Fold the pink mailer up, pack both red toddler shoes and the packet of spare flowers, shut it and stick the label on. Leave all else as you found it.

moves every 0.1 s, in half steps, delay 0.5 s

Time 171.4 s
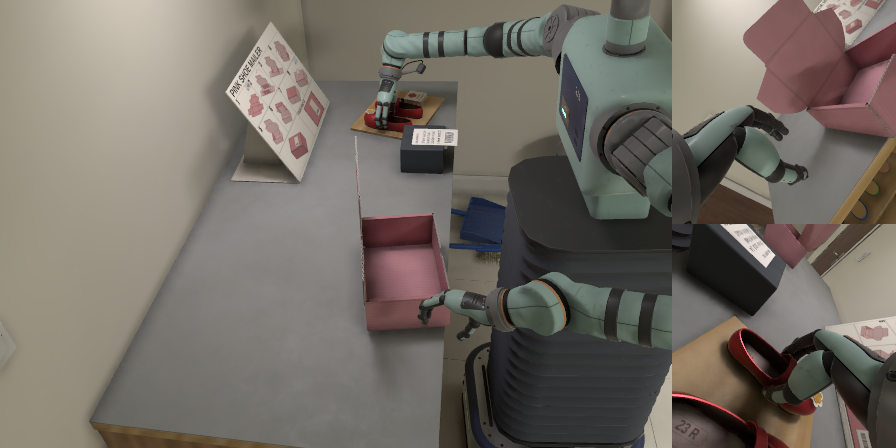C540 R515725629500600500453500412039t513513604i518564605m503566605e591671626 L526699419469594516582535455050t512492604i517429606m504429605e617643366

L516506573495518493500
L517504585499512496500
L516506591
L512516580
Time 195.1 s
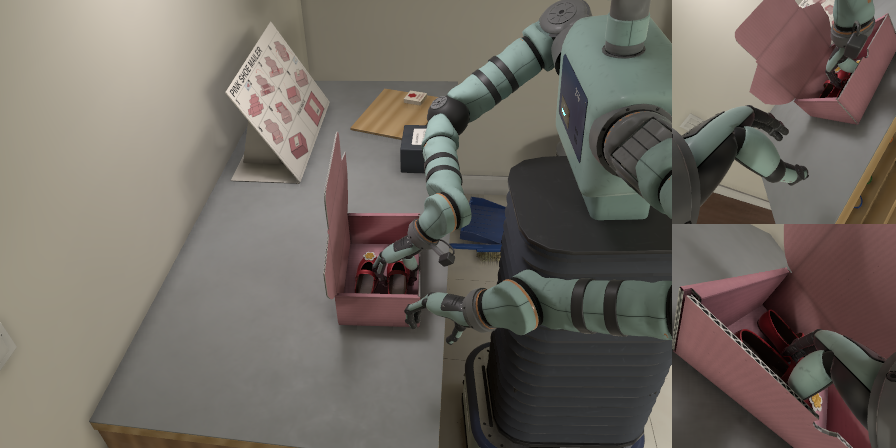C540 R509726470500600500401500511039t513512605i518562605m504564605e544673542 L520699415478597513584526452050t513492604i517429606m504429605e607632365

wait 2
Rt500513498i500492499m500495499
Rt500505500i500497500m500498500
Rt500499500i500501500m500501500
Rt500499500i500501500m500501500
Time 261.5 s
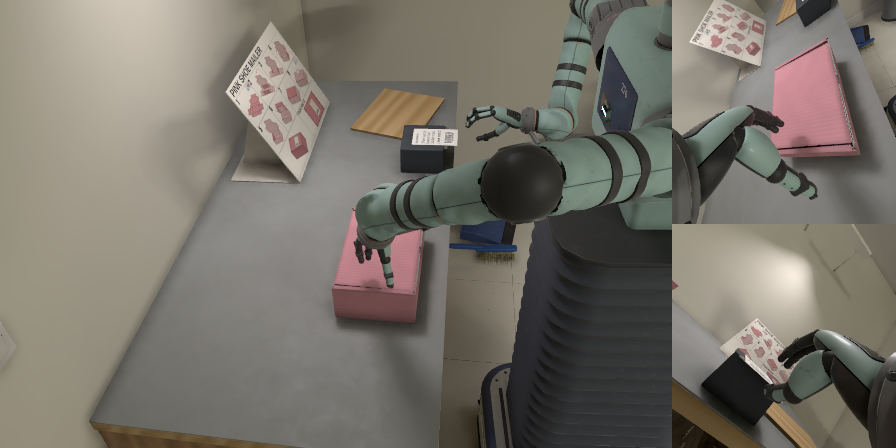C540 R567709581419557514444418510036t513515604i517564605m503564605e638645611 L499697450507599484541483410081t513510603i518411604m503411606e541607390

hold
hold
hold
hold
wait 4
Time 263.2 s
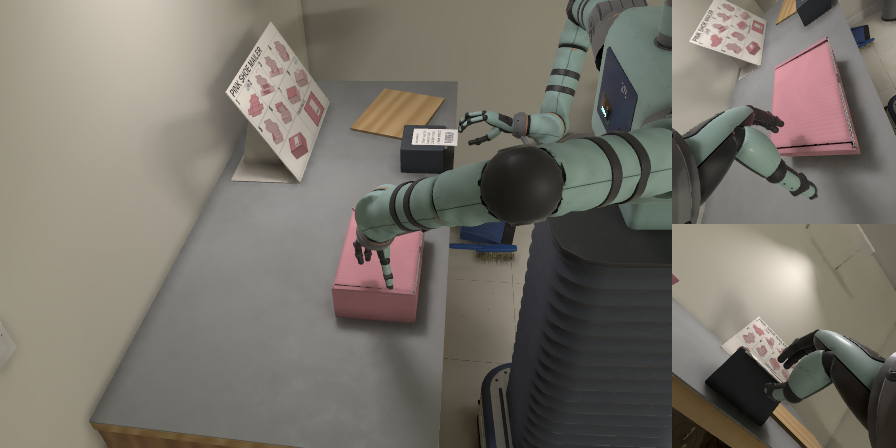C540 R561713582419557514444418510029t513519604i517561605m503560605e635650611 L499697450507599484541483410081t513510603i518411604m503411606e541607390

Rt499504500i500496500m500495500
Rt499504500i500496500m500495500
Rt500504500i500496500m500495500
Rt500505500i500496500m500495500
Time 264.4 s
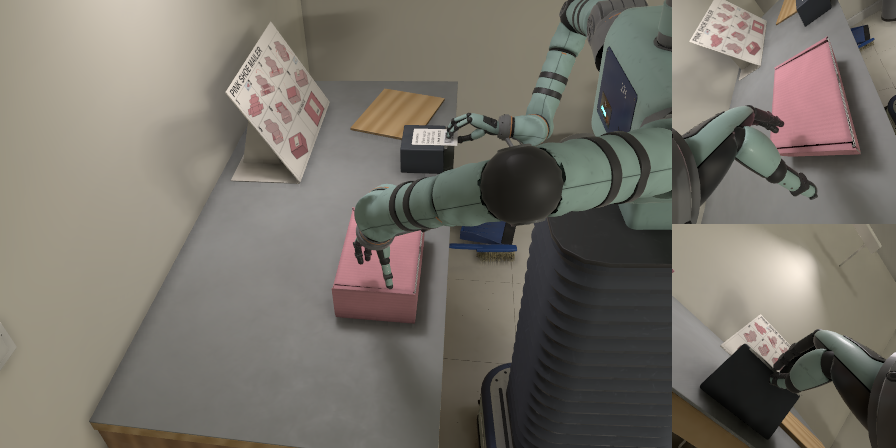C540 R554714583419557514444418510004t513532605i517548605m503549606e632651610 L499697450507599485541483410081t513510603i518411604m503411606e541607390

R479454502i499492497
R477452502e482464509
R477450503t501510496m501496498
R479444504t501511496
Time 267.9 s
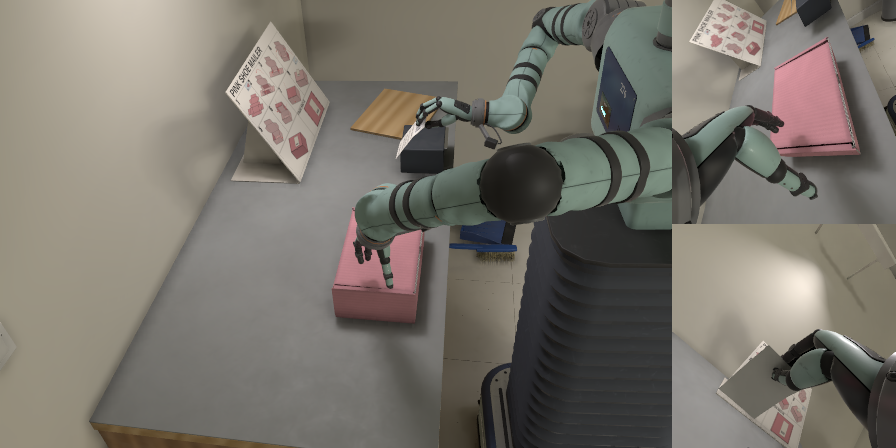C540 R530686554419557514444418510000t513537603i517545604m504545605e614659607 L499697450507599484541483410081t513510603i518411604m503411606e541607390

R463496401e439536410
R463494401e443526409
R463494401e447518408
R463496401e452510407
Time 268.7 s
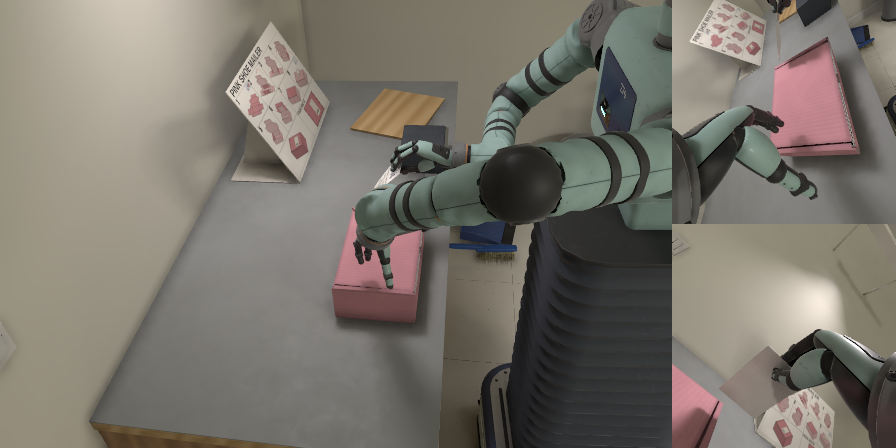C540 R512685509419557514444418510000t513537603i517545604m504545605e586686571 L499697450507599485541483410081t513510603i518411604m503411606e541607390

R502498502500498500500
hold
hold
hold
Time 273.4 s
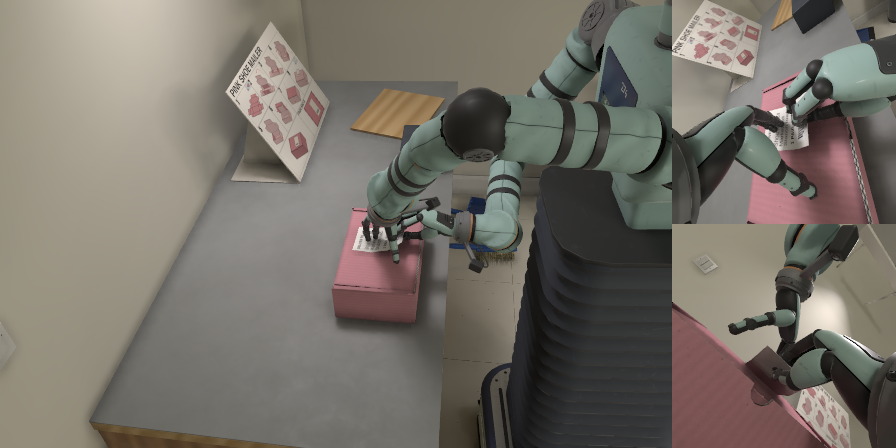C540 R512706484415551514449414509000t513537603i518545605m504545605e584692546 L504707476506599486541484410081t513510603i518411604m501408604e534605421

Li501502501m503505503
Lm503506503
Li501502501
Li501502500
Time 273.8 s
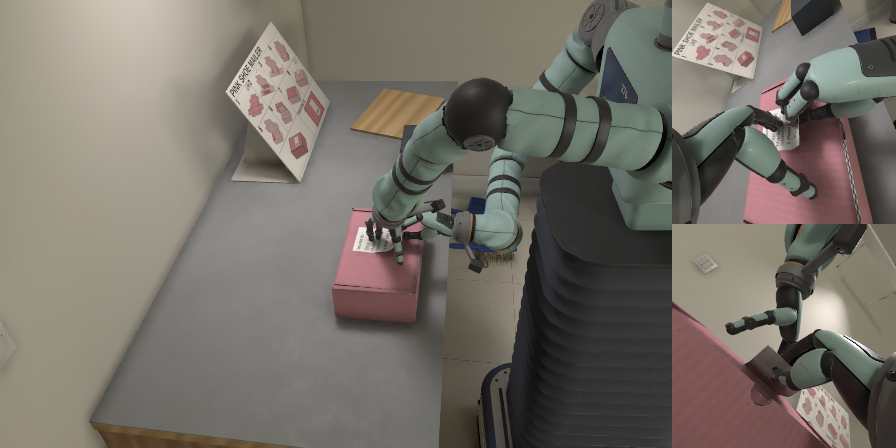C540 R511706484415551514449414508000t513537603i518545604m504545605e584693546 L505708476505599487542486410081t513510603i517410603m502408604e535603423

Li501502500m502506502
Rt501512495m500495497 Li501503500
Li501504501m502507503
Li501506502
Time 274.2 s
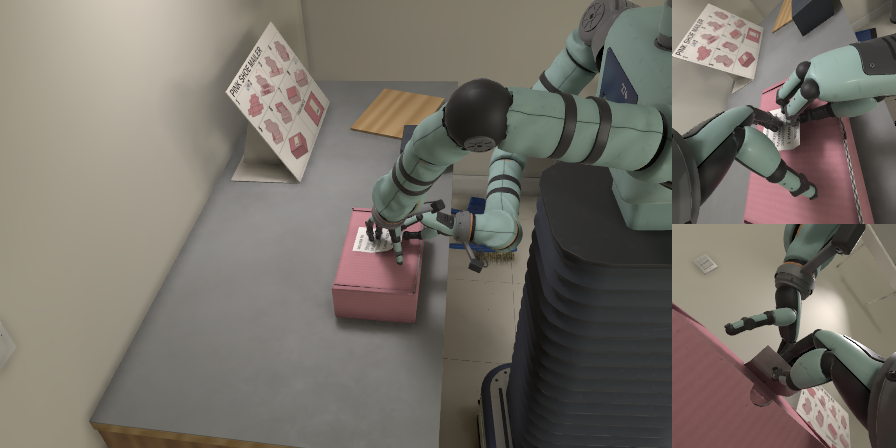C540 R511706484415551514449414509000t513537603i518545605m504545605e584693546 L505708476505599487542487410081t513510603i518410604m503409604e535603423

Li500507502
Li500509502
Li500510503
Li500512503
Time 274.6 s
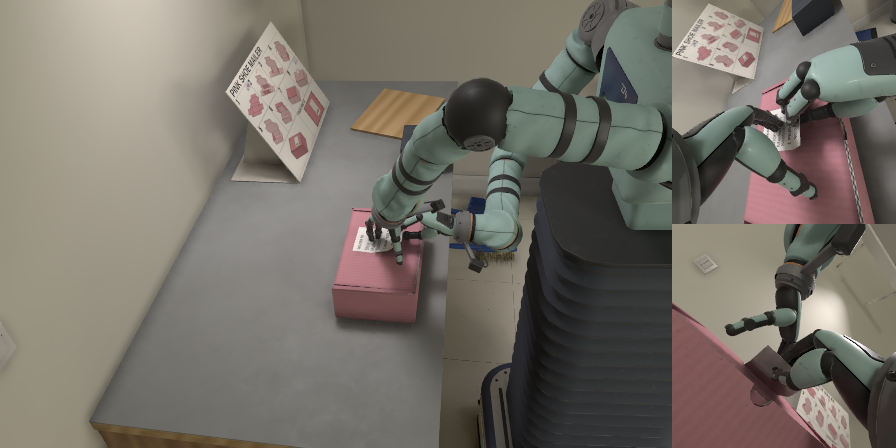C540 R511706484415551514449414509000t513537603i518545605m503545604e584693546 L505708476504599487542487410081t513510603i518411603m503409605e535603423

Li500513503
Rt501506498i499496499m500497499
Rt499500500i500499500m500499500
Rt500499500i500501500m500501500
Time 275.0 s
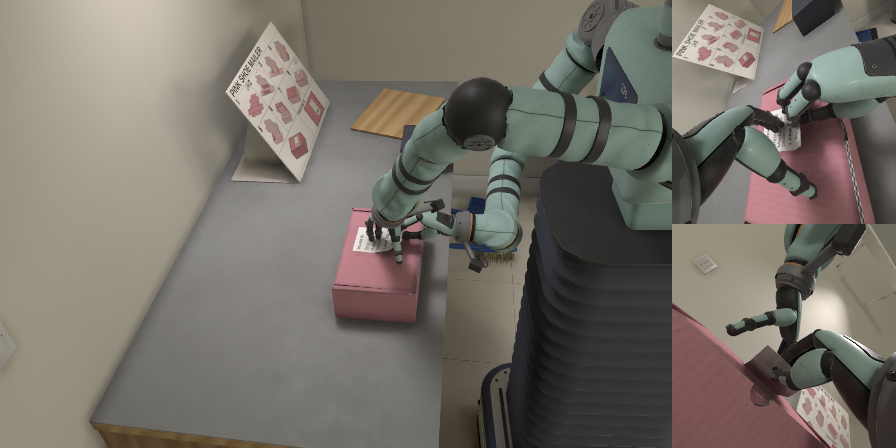C540 R511706484415551514449414509000t513537603i518545605m503545604e584693546 L505707476504599488542487410081t513510603i518413604m503410606e535603423

Rt500499500i500502500m500502500
Rt500499500i500503500m500503500 Lm502505501
Rt500499499i500504500m500504500
Rt499494499i500505500m500506500
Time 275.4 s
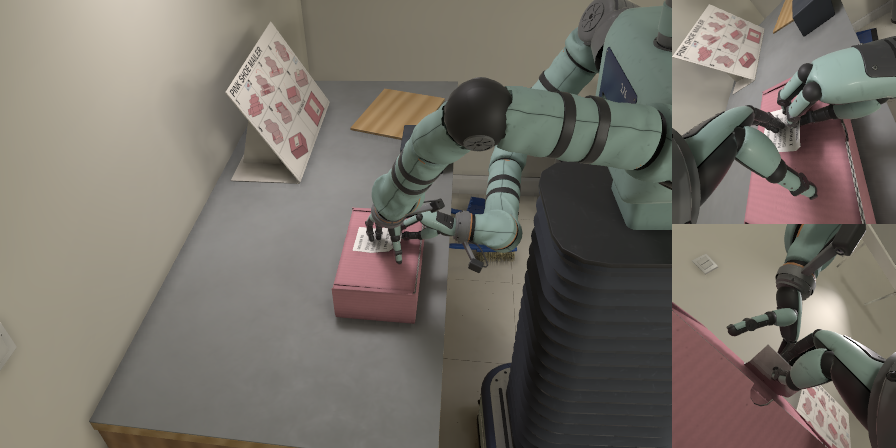C540 R511706484415552514449414509000t513536604i518545605m503545605e584693546 L505707476504599488542487410081t513510603i518415605m503411606e535603423

Rt499494499
Rt499494499i500503500 Li500505501
Rt499495500
Ri499501501 Lm503505501
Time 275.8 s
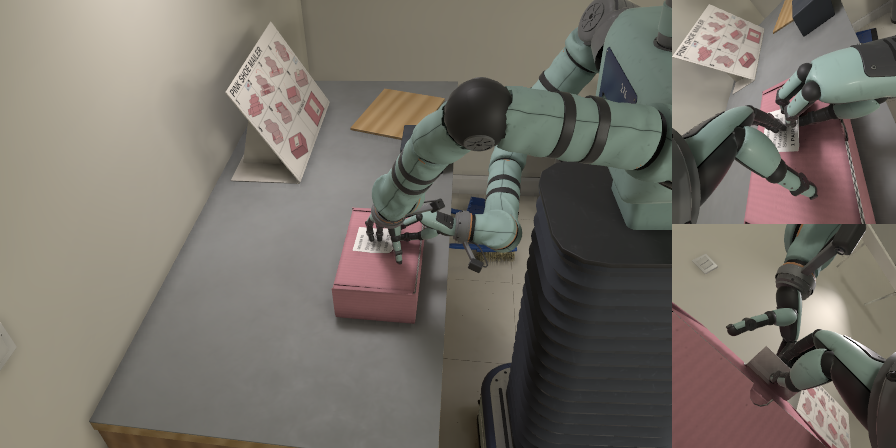C540 R511706484415551514449414509003t513532605i518547605m503547605e584693546 L505707476504599488542487410081t513510603i517420606m503410606e535603423

hold
Li501505500
Rt499500500 Li501504500
Rt499501500 Lm502505502
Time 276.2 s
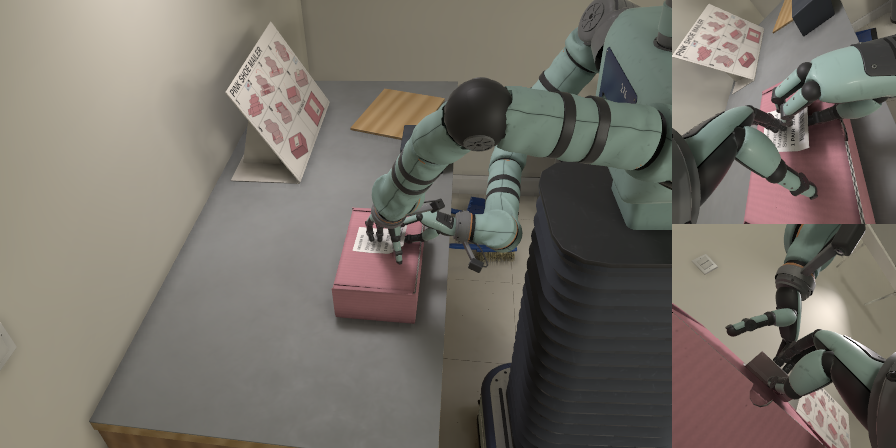C540 R511706484415551514449414509015t513525604i518552605m503552605e584693546 L505707476505599487542487410081t513510603i517420606m503410605e535603423

Rt499502500 Li501505501
Li500506502m501505502
R504496499t499502500 Li500507502
R517496497t499502500 Li500505501
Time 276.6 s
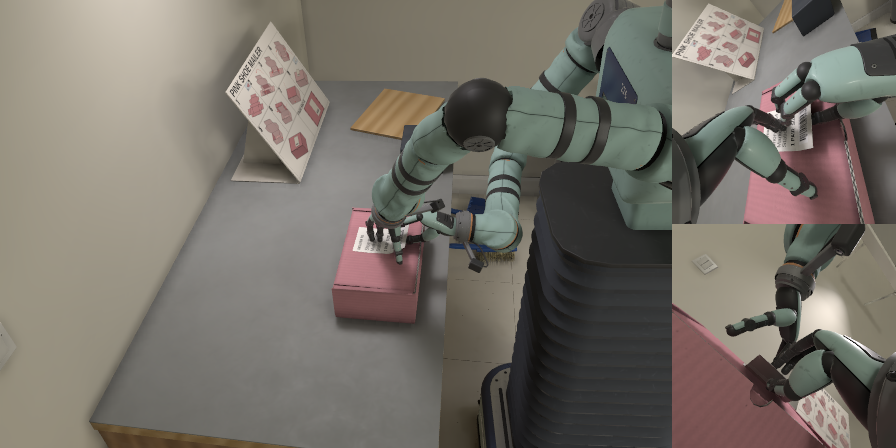C540 R511706484415551514449414509017t513523604i517553606m503553605e584693546 L505708476505599487542487410081t513510603i517419606m504411605e535603423

R527494495t499503500 Li501504500m501505502
R534492493 Li500501500
R536492493t498504499 Li499499499
R536492493t498505499 Lm499496501
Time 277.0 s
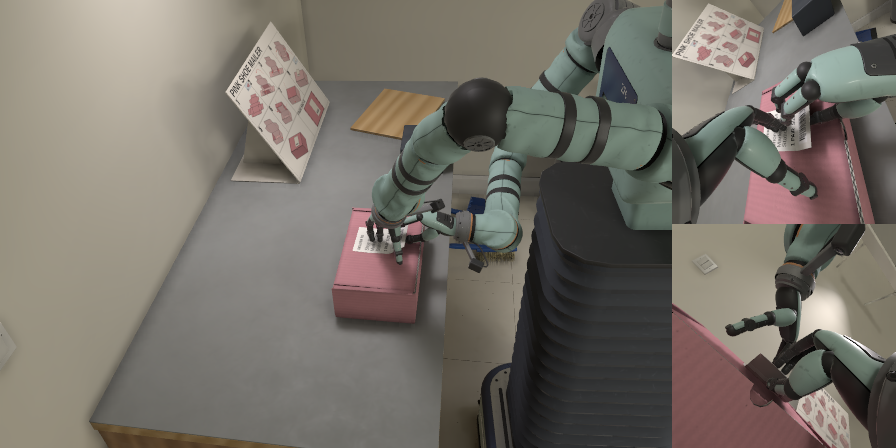C540 R512706484415551514449414509017t513523604i517553606m503553605e584693546 L505708476505599487542487410081t513510603i517420607m504410605e535603423

R532492492 Li499496499m497493501
R522492494t498506498 Li499493499m496490501
Rt500502499 Li500491499m496488501
Rt501499500 L501514496i500492498m496487500
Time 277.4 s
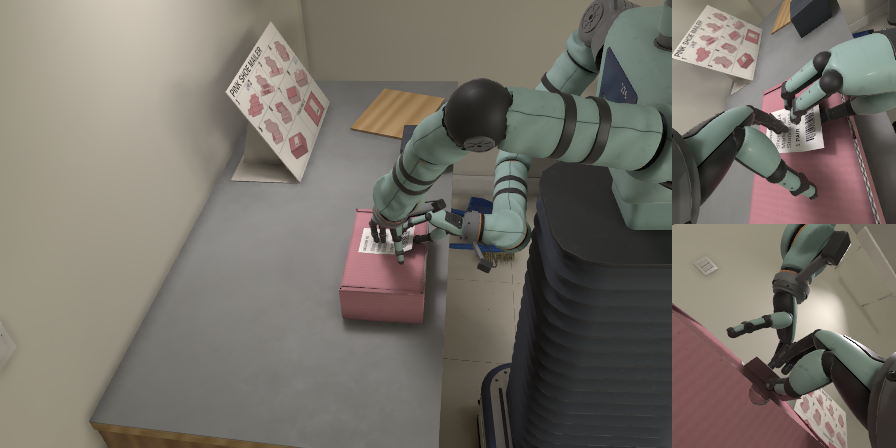C540 R516706483415551514449414508018t513522605i517553606m503553605e586694546 L506707476505599487541486410076t513510603i519424607m508418606e535603423

Li500494498m495486500
Li500497499m495485499
Lm494484499
R496500501 Lm494483499
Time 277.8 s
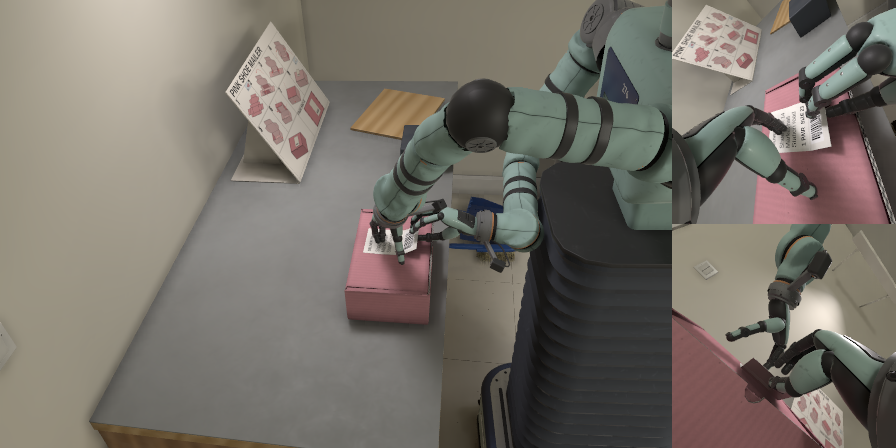C540 R522705482415551514450414508012t512528604i517553606m503553605e589696546 L506707476505599487541486410080t513510603i517417606m507418605e535603423

R492500500 Lm493482498
Lm493482497
L496516499m493481497
Lm494482496
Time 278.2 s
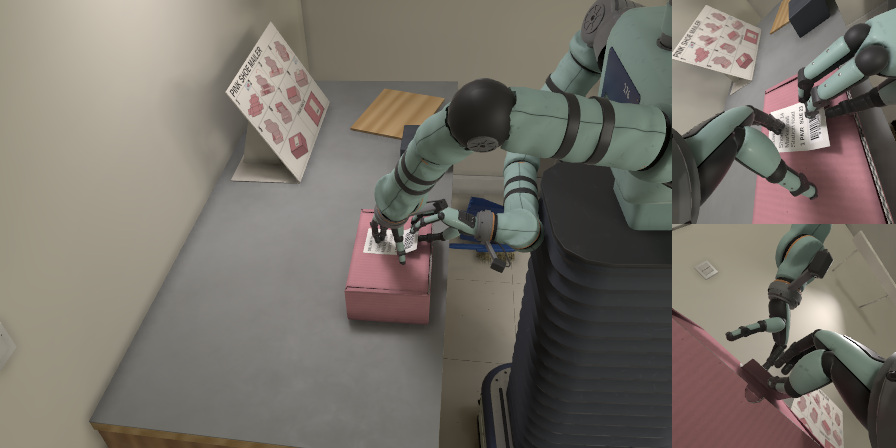C540 R522705482415551514449414508014t512526604i517553606m503553605e589696546 L507707476505599487541486410081t513510603i518414605m506417606e535603423

Lm495483497
hold
R497500504 Lm496485497
hold
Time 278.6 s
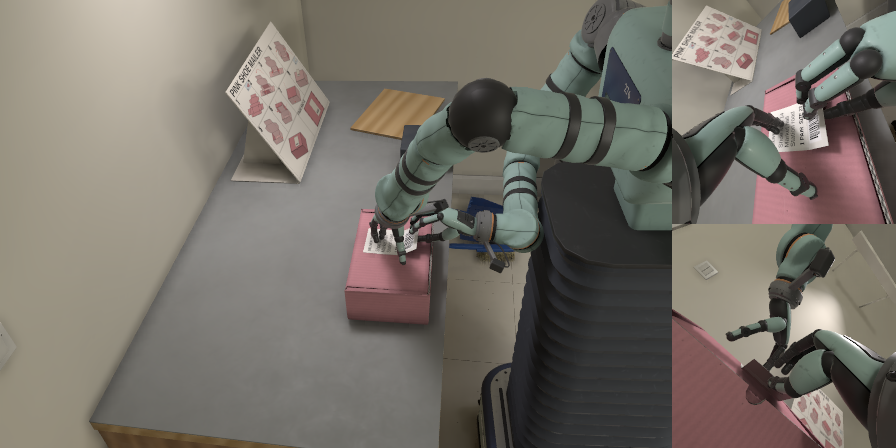C540 R521705482415551514450414508014t512526604i517553606m503553605e589696546 L506707475505599487541486410081t513510603i518411604m502412605e535603423

L498520502m497488497
L498522502m498489497
hold
Lm499490498
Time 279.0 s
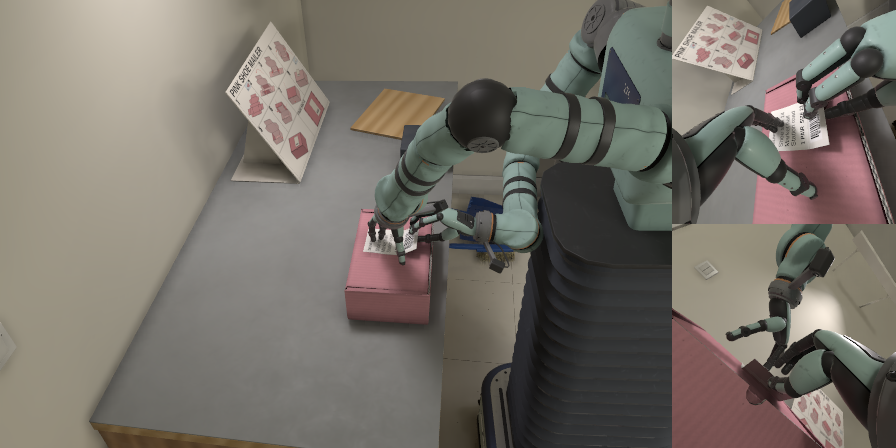C540 R521705482415551514450414508014t512526604i517553606m503553605e589696546 L506707475505599487541487410081t513510603i518411604m501407605e535603423

Lm499491499
Lm499491499
Lm499492499
hold
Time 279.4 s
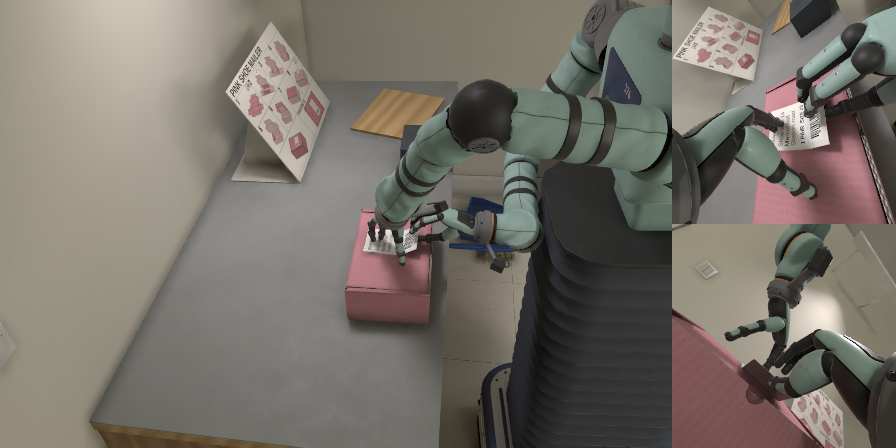C540 R521705482415551514450414508014t512526604i517553606m503553605e589696546 L506708475504599488541487410081t513510603i518411604m502407604e535603423

R498500502 Lm499492500
R508498502 Lm499493500
R518496500e506502501 Lm500493500
R523496498 L502520500
R523496498 Lm500493500
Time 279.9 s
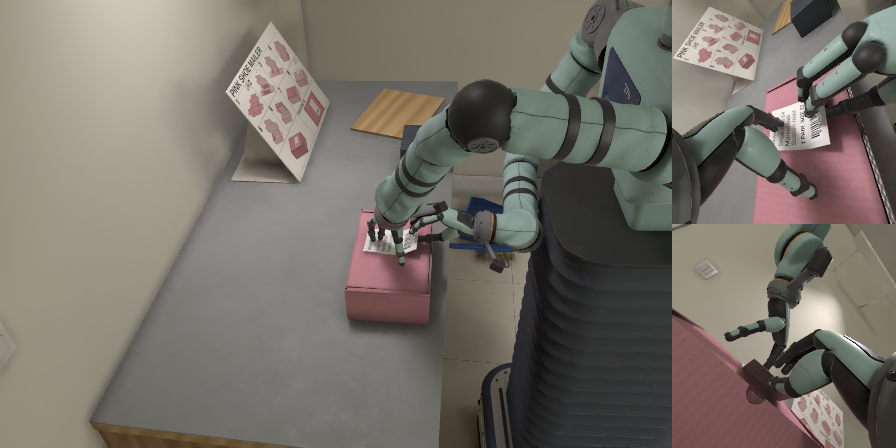C540 R521705482415551514450414508014t512526604i517553606m503553605e589696546 L506708475504599488541488410081t513510603i518411604m502408604e535603423

R512496500
R502498502 Lm500494501
hold
hold
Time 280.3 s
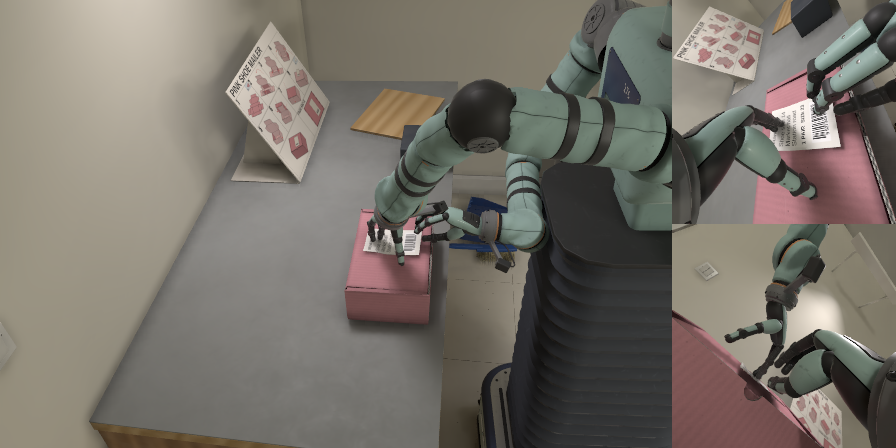C540 R524704481415551514449414508014t512526604i517553606m503553605e590696546 L506708475504599488541488410081t513510603i518411604m503409605e535603423

Lm500494501
Lm500494500
Lm500495500
hold
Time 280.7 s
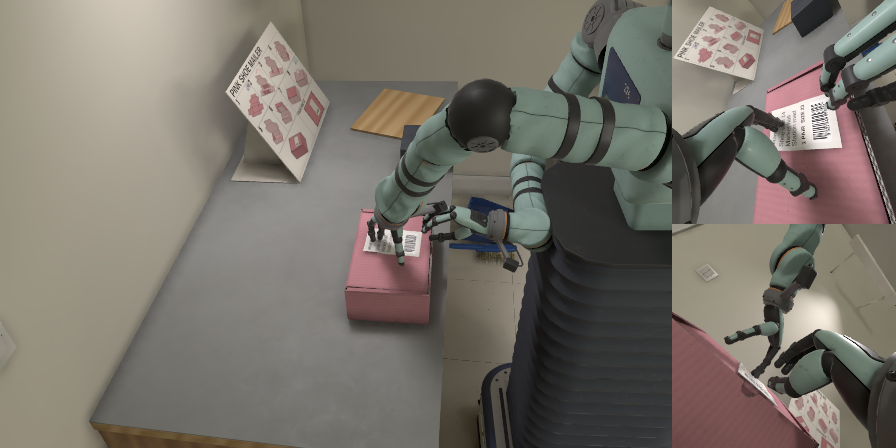C540 R527704481415551514449414508014t512526604i517553606m503553605e592697546 L506708475504599488541488410081t513510603i518411604m503409605e535603423

hold
hold
Lm501495501
Lm501496501
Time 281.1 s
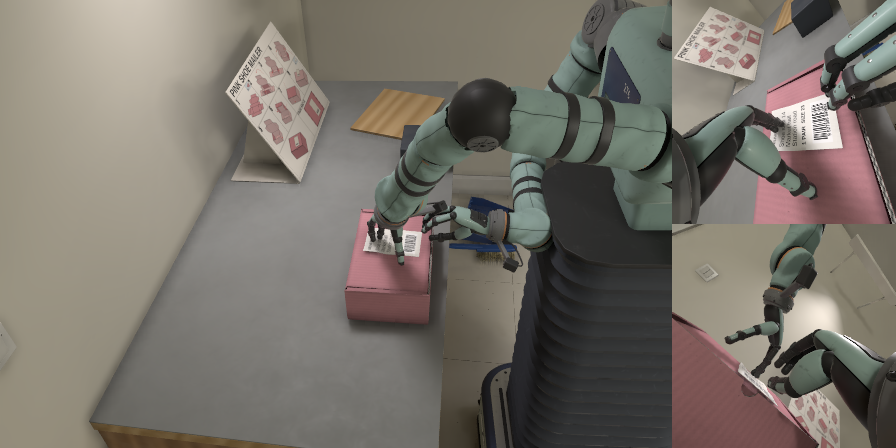C540 R527704481415551514449414508014t512526604i517553606m503553605e592697546 L506708476504599488541488410081t513510603i518411604m503409605e535603423

hold
hold
hold
hold
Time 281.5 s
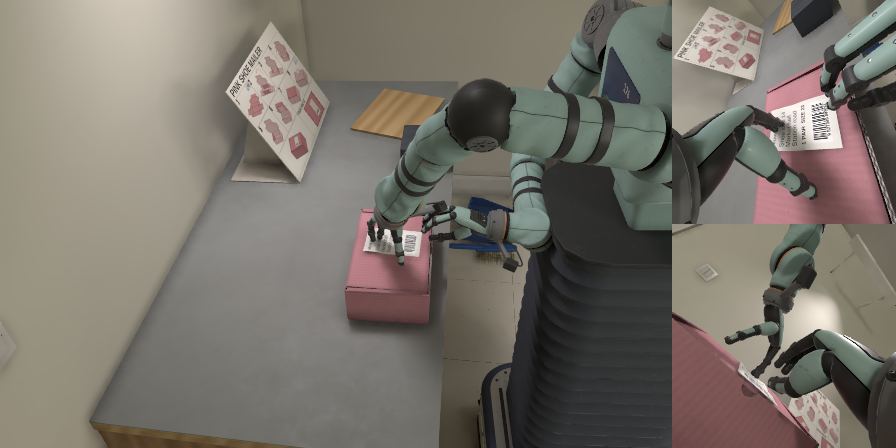C540 R527704481415551514449414508014t512526604i517553606m503553605e592697546 L506708476504599488541488410081t513510603i518411604m503409605e535603423

hold
R502476511500498498500t500496500i500504500m500504501 Lm500497502
R505454524501496494500t500490500i500509500m500510501
R500468533501490486500t500485500i500514499m500515500
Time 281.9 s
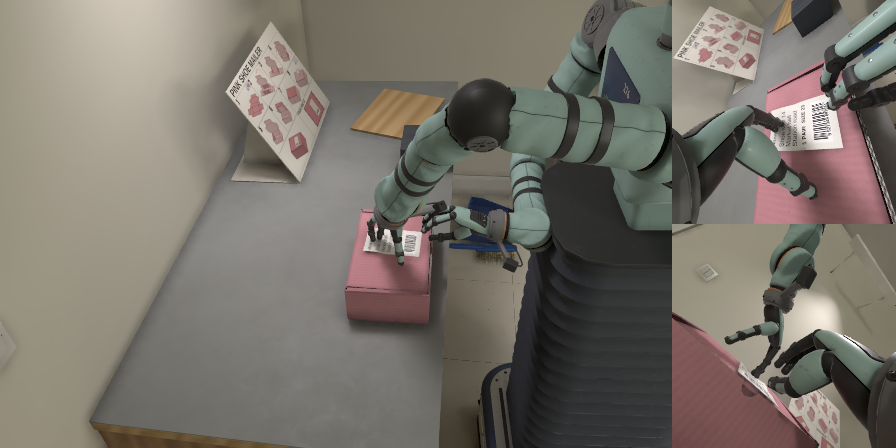C540 R527704481415551514449414508014t512526604i517553606m503553605e592697546 L506708476504599488541488410081t513510603i518411604m503409605e535603423

R491488535503482476500t500482500i500517500m500516500e481476562
R487498536504480470500t500481500i500519500m500518500e476468567 Lm501497501
R485500536504478470500t500481500i500519500m500518500
R487498536504478470500t501482499i500515500m501519500
R487498534502478470500i500510499 Lm501497501
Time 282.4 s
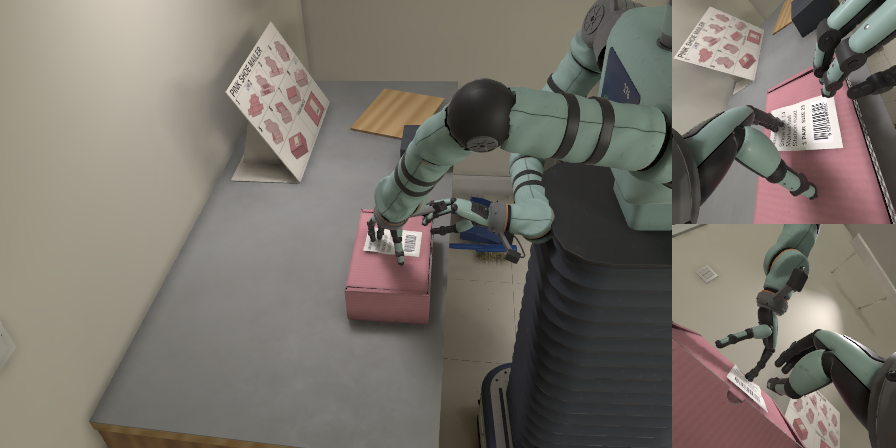C540 R528699483416553513447415507020t512523604i517556606m503556605e592696550 L506708476504599488541488410081t513510603i518411604m503409605e535603423

R487498534502478468500i500506498
R485498536504478468500t500498499e473442562
R485500534504478470500e472432560
R485500534502478470500e474426556
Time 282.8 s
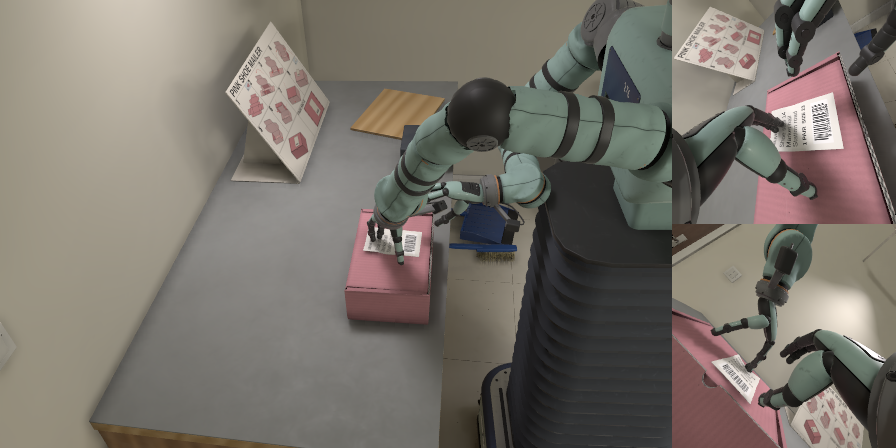C540 R527698490428569502431428496063t512502605i517578606m503577606e587690564 L506707476504599488541488410081t513510603i518411604m503410606e535603423

R485498534502478468500
R487500532504478468500
R487498526510478471500
R486498518513476474500 Lm501496500
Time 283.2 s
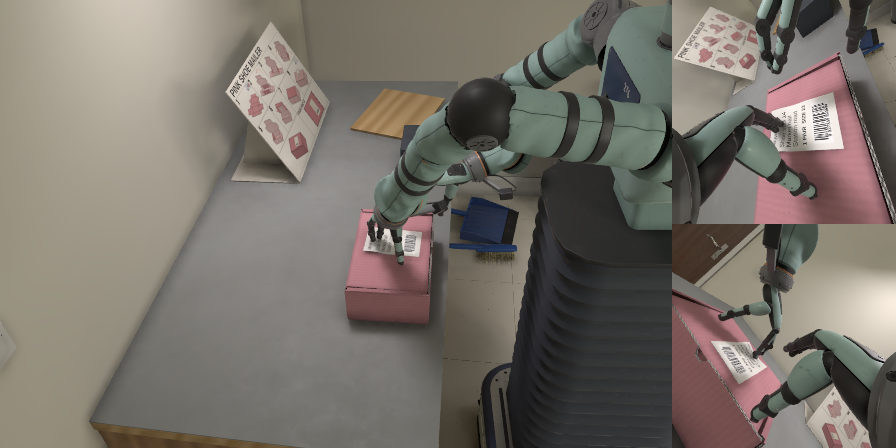C540 R525699497446584493418446481081t513490603i517587605m504590606e583679578 L506707476504599488541488410081t513510603i518411604m503410605e535603423

R487500512515476475500
R488500510518476473500
R487500512518478473500
R490500510515478475500
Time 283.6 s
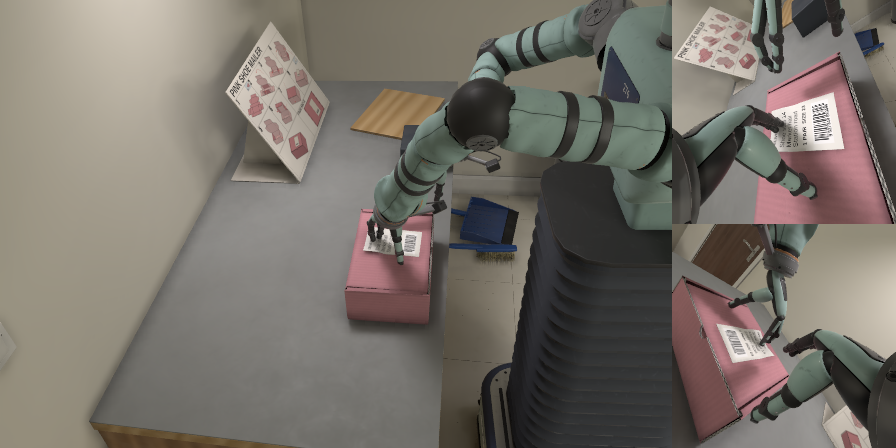C540 R523699504469594488413467465081t513490603i517586605m504590606e578662590 L506707476504599488541488410081t513510603i518411604m504411605e535603423

R490502510515476475500 Lm500496502
R490504510517478477500
R493516507512484482500
R495530503507490487500
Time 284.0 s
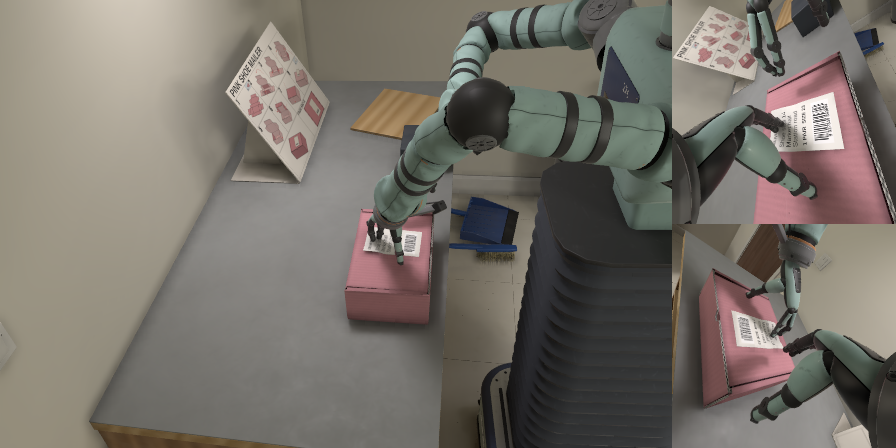C540 R521700508489599496416489446081t513490603i517586605m504590605e571647591 L505708476504599488541488410081t513510603i518411604m504410604e535603423

R495532503503494495500
R498526502
R500522502
R500520500
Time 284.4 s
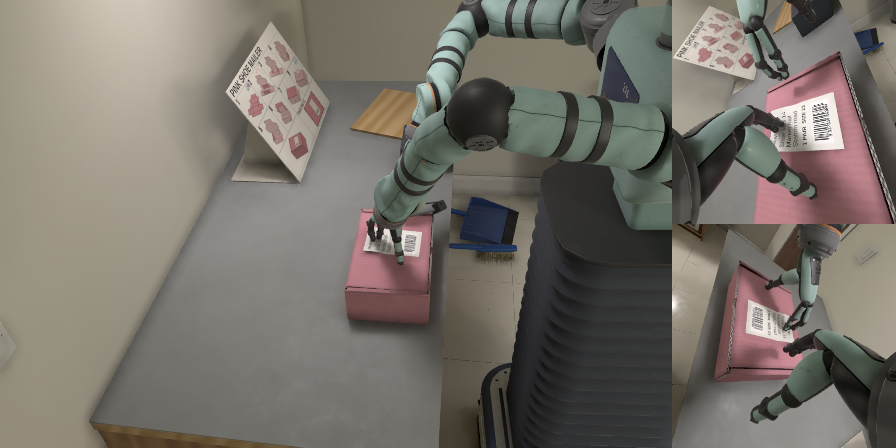C540 R520701511507599508427511433081t513490603i517586605m504590605e564637588 L505708476504599488541488410081t513510603i518411604m504411605e535603423

R500520502m499500500
Rm500501501
hold
hold
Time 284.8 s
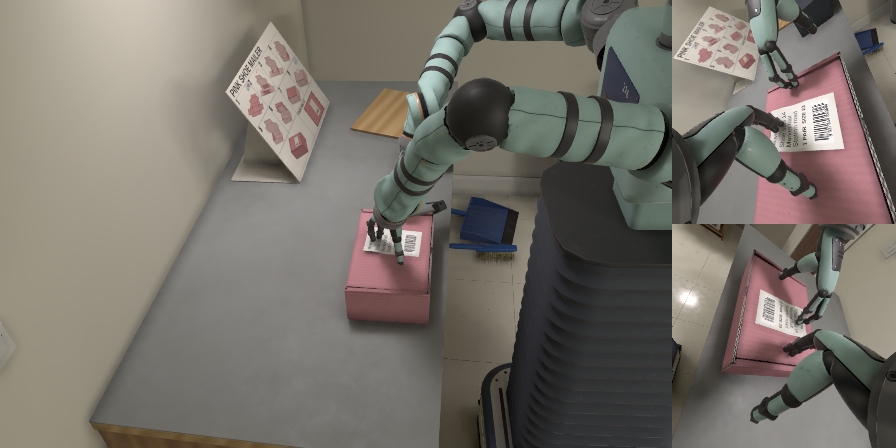C540 R519707511512599512431517429081t513490603i517586605m504590605e563640585 L505708476504599488541488410081t513510603i518411604m503411605e535603423

Rm500502502 Lm502497502
hold
hold
Rm500503502 Lm502497501
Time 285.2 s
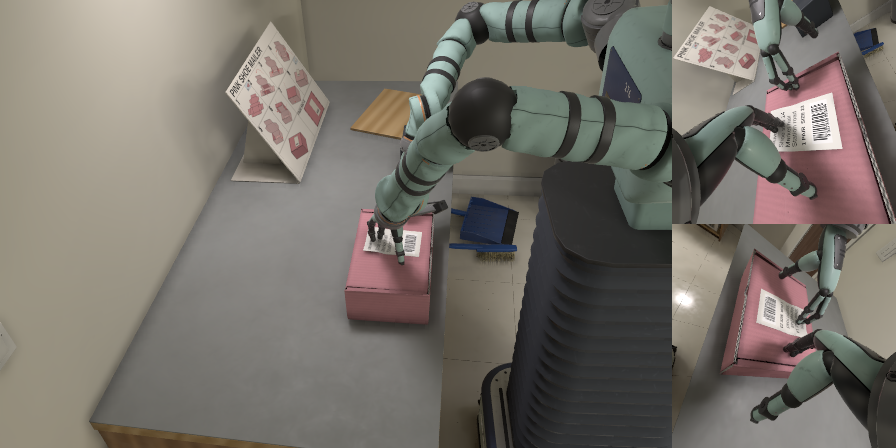C540 R519708511509599510431514429081t513490603i517586605m503589604e563641586 L506708476504599488542488410081t513510603i518411604m503410605e535603423

hold
Lm503497501
hold
Rm501504501 Lm503498500
hold
L509518498
Rm500505501 L518512493491498492500
L526506491
R502518502 L532500492m504503502
Rm499507500 L538498491493500494500m504506502
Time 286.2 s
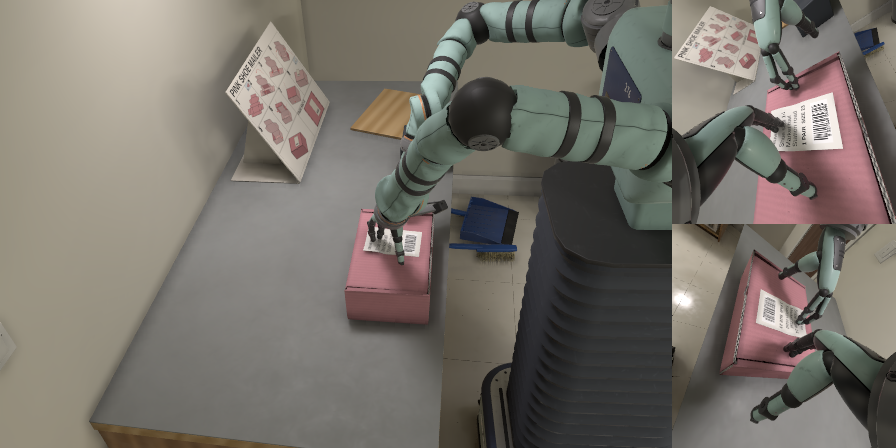C540 R519708511509599510431513429081t513490603i517587605m503588605e563641586 L506708476504599488542488410081t513510603i518411604m503409605e535603423

L549500492m502507502e512474529
Rm499508500 L557502489m501506501e511478525
L560502488m500505501e510482520
Rm498508500 L535498499e506490511
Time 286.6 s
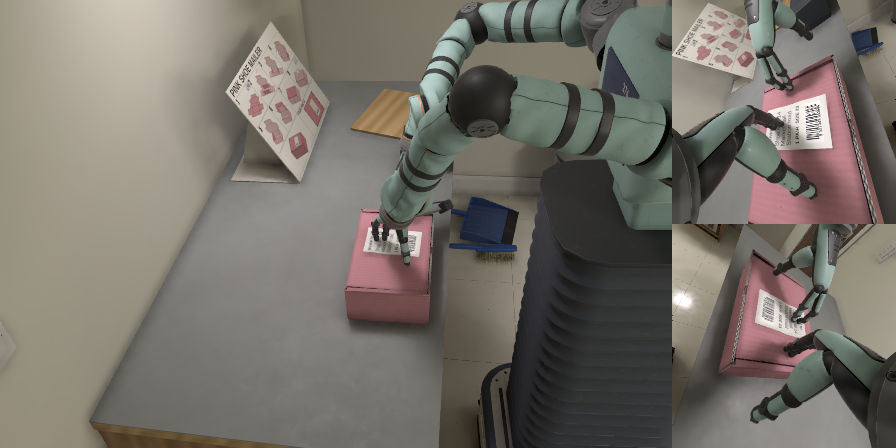C540 R519708511509599510431513429081t513490603i517587605m504587605e563641586 L510707474505599486543485411081t513510603i518411604m504404605e537598427

L481486525m499503500e500500500
Rm498509500 L435482540m498500499
L411488537m498498499
L417498528
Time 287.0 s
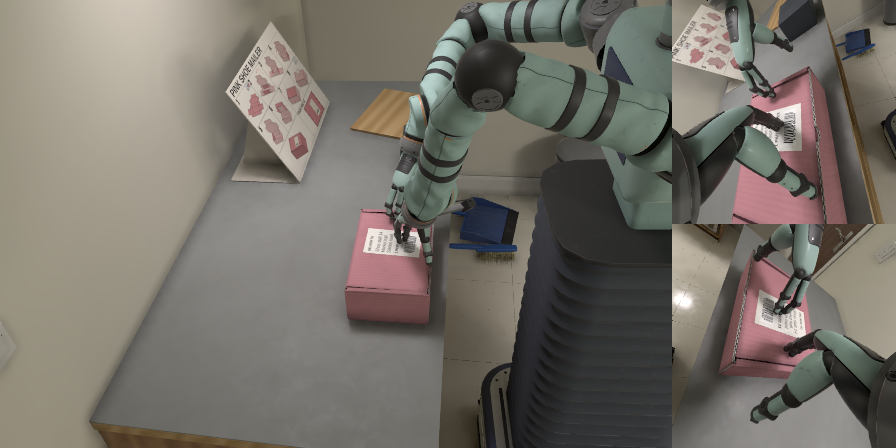C540 R519708511509599510431513429081t513490603i517588605m504588605e564641586 L522707472506599485543484411081t513510603i518411604m506410606e539593433

L444510515
Rm498510500 L481514504
R502518502 L519510496
Rm498511499 L542504492
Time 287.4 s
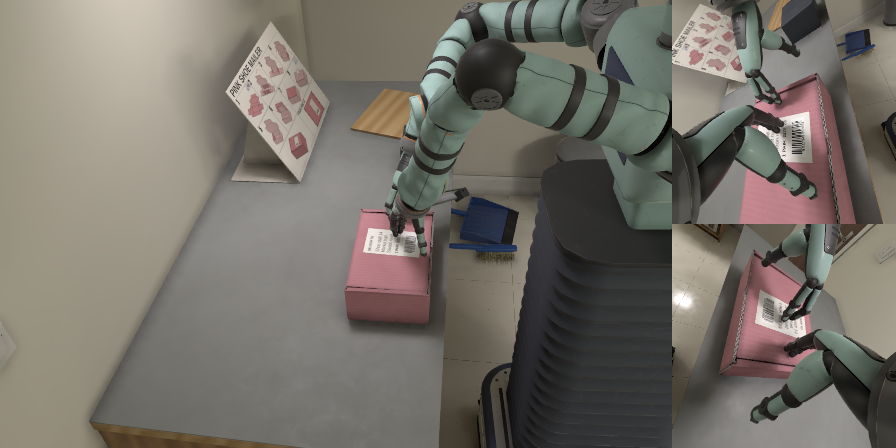C540 R519708511509599510431513429081t513490603i517588605m504588605e563641586 L514705479507598484543482411081t513510603i518411604m504413606e539594433

R502518502506502491500m498512499 L551502490
L551502490
Rm498511499 L549502492
L547502489
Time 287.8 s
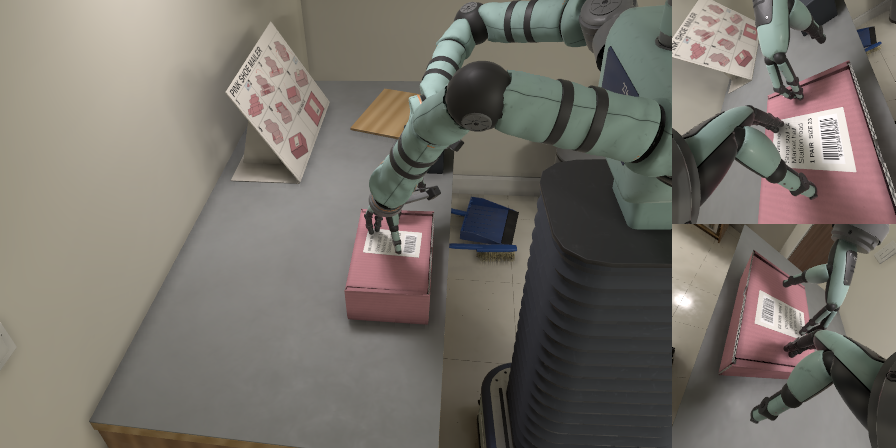C540 R519708511509599510431513429081t513490603i517588605m504588606e564641586 L506707482507598484543482411081t513510603i518411604m503410605e536601432

L549502490e505488503
L533496476
Rm498511498 L499488447
L461484439
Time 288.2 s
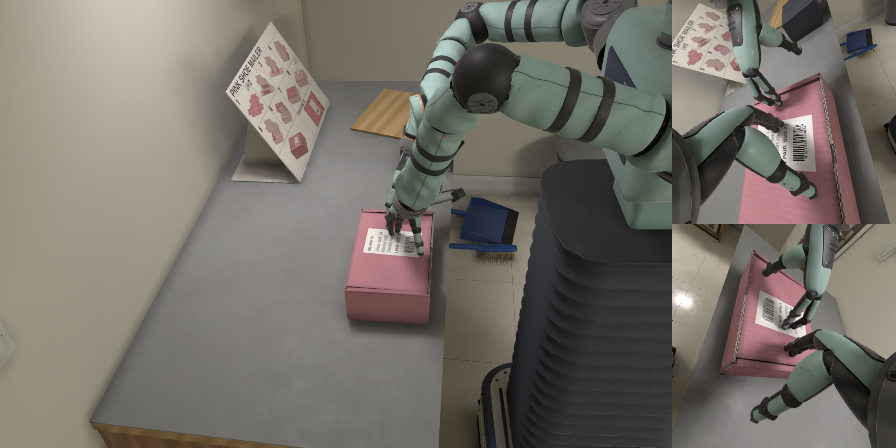C540 R519707511509599510431513429081t513490603i517588605m504589606e563641586 L518707480507599484543483411081t513510603i518411604m503410605e539596436

L432490464
L413496486
L409496498
Rm498512498 L424502501
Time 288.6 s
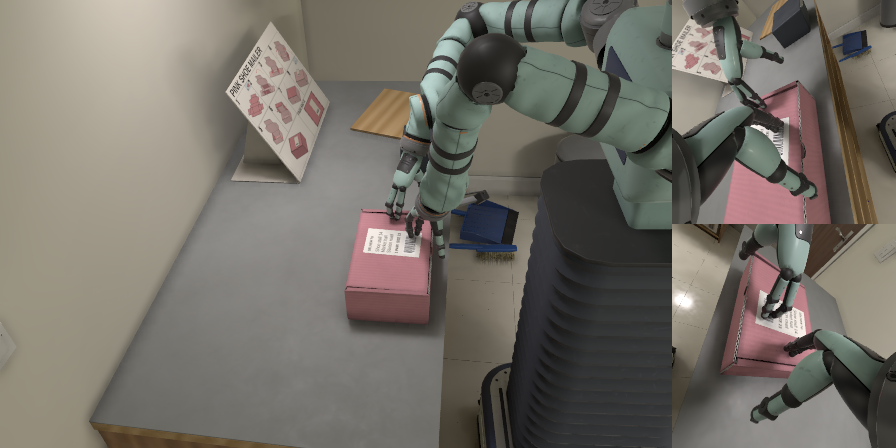C540 R520707511509599510431513429081t513490603i517588605m504590606e563641586 L525706476507599484543483411081t513510603i518411604m503410605e540593434

L455512501
L488514498
L524508493
L545504491
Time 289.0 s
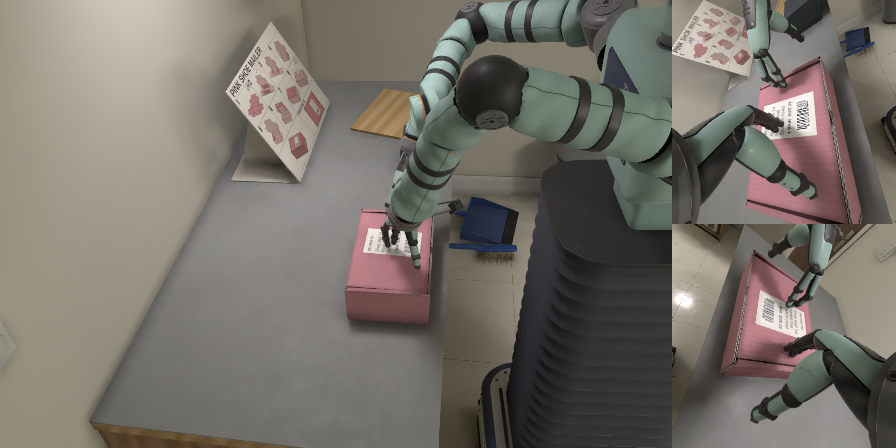C540 R519708511509599510431514429081t513490603i517588605m503589605e563641586 L508705469508598484542482411081t513510603i518411604m504410605e537597422

Rm498513498 L549502490
L549502490
Rm498512499 L549502492
L549502492
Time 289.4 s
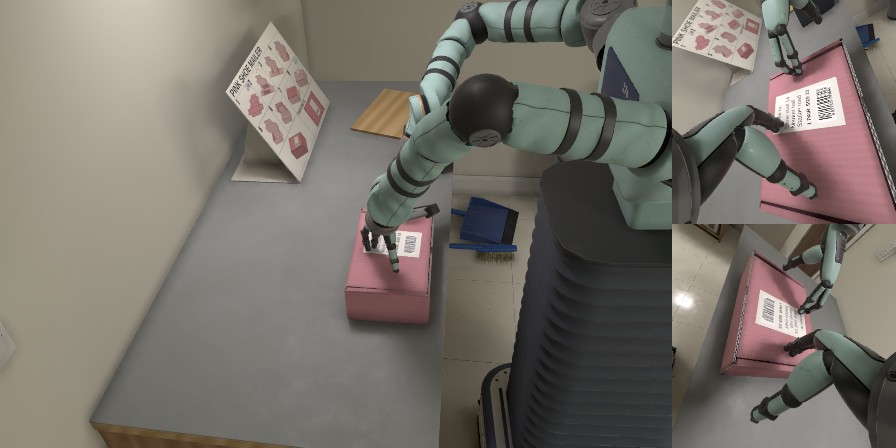C540 R519708511509599510431514429081t513490603i517588605m504589605e563641586 L505707469507598484543483411081t513510603i518411604m503410605e536600422

L549502490
L534496503
Rm498513498 L501486533
L466484546
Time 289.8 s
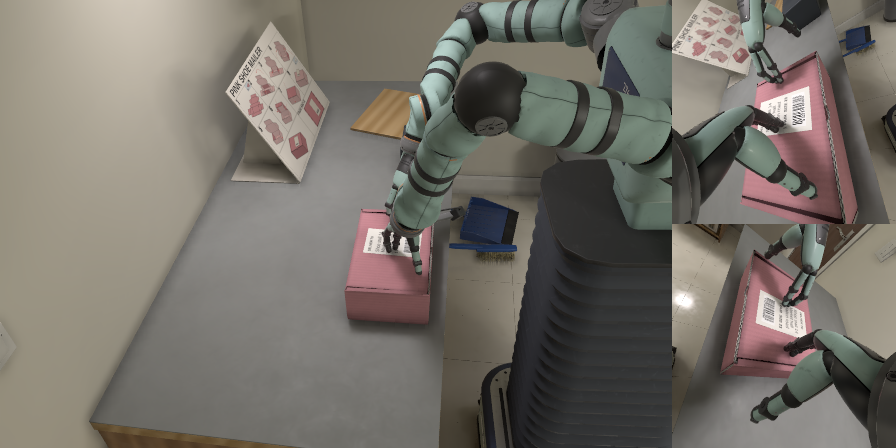C540 R520708511509599510431514429081t513490603i517588605m503590605e563641586 L516707467507599484543483411081t513510603i518411604m503410605e537596422

L438490532
L421494519
L416496512
L431502506
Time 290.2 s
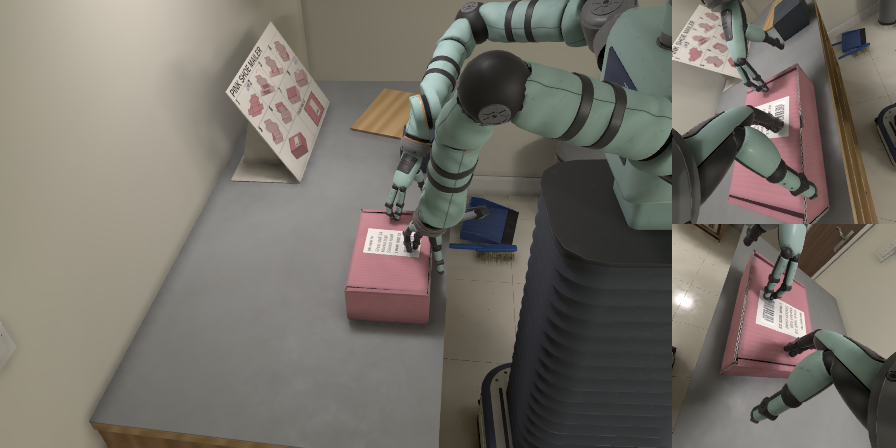C540 R520708511509599510431514429081t513490603i517588605m503589605e563641586 L523707467507599484543483411081t513510603i518411604m503410605e538594423

L461514502e489532494
L486516499
L496508499
hold
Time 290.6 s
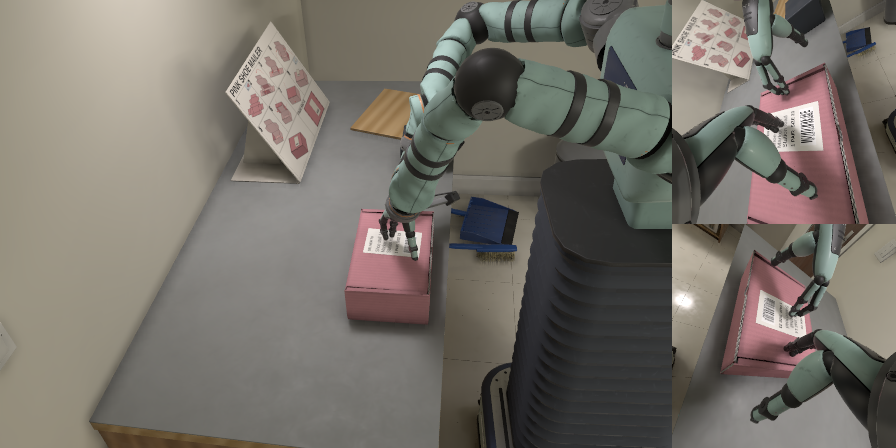C540 R520708511509599510431513429081t513490603i517588605m504590605e563641586 L510704475508598484543482411081t513510603i518411604m503410605e538596428

hold
Lm500499500
L498502498
L511502494
